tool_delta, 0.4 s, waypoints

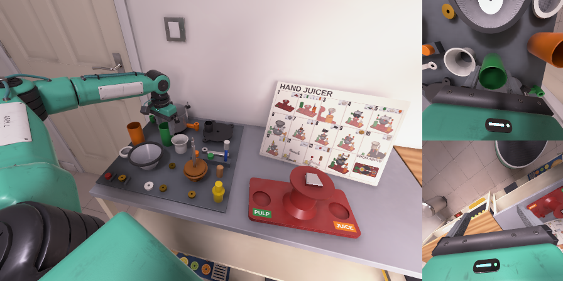R 495 185 -66, 0 100 0, -81 0 59, 110. L -190 482 647, 0 100 1, -83 0 56, 55. Base. Head 36 40. Camera 566, 0 64 76, 100 0 0

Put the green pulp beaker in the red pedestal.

R500500500 L501494437500500500491 B500500500 E500500
